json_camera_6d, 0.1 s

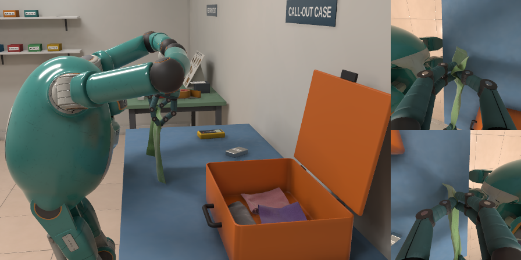R -121 -31 1483, -23 95 23, -96 -19 -19, 0, tips 0 -7 146, 12 6 146, -12 5 147. L -153 -91 1695, -23 95 22, 96 19 20, 0, tips 0 8 145, 12 -5 146, -12 -5 147. Base. Camera 1419, -1 -96 -27
{"right": {"position": [-0.121, -0.031, 1.483], "rotation": [0.141, 0.263, -0.955, -0.962, -0.192, -0.195], "gripper": 0.000, "thumb": [0.000, -0.007, 0.146], "index": [0.012, 0.006, 0.146], "middle": [-0.012, 0.005, 0.147]}, "left": {"position": [-0.153, -0.091, 1.695], "rotation": [-0.148, -0.262, 0.954, 0.961, 0.189, 0.201], "gripper": 0.000, "thumb": [0.000, 0.008, 0.145], "index": [0.012, -0.005, 0.146], "middle": [-0.012, -0.005, 0.147]}, "base": [0.000, 0.000, 0.000]}

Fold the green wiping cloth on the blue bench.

{"right": {"position": [-0.113, -0.021, 1.487], "rotation": [0.140, 0.264, -0.954, -0.959, -0.203, -0.197], "gripper": 0.000, "thumb": [0.000, 0.016, 0.133], "index": [0.012, -0.010, 0.139], "middle": [-0.012, -0.013, 0.138]}, "left": {"position": [-0.144, -0.081, 1.699], "rotation": [-0.149, -0.265, 0.953, 0.958, 0.200, 0.205], "gripper": 0.000, "thumb": [0.000, -0.014, 0.133], "index": [0.012, 0.012, 0.138], "middle": [-0.012, 0.013, 0.138]}, "base": [0.000, 0.000, 0.000]}
